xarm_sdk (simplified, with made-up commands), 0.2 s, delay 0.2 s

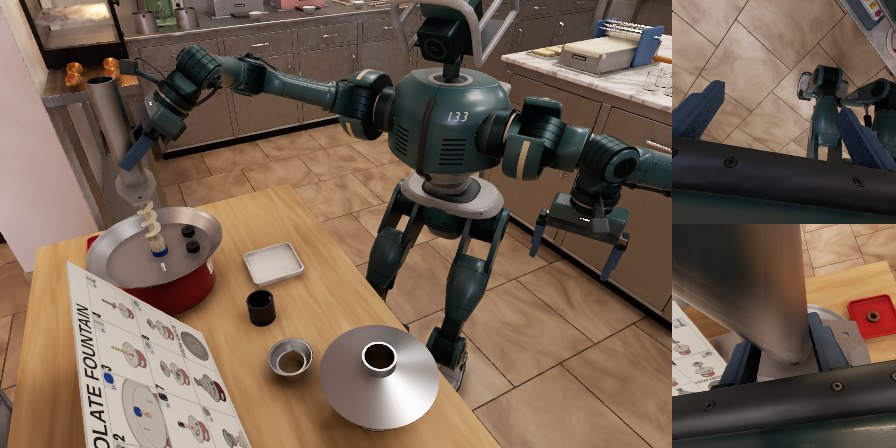R 649 -362 331, 66 -38 -65, -49 -87 1, 45. L 279 359 151, 0 0 -100, 0 -100 0, 110. Base. Camera 1003 349 668, -66 -47 -58, -56 83 -2
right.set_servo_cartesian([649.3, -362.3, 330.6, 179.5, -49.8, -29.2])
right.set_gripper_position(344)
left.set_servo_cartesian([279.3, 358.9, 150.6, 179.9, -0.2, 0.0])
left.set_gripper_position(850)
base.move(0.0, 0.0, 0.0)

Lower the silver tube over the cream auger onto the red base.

right.set_servo_cartesian([648.9, -362.3, 263.8, 179.6, -49.8, -29.2])
right.set_gripper_position(280)
left.set_servo_cartesian([279.0, 358.7, 151.0, 179.9, -0.2, 0.0])
base.move(-0.1, 0.0, 0.0)
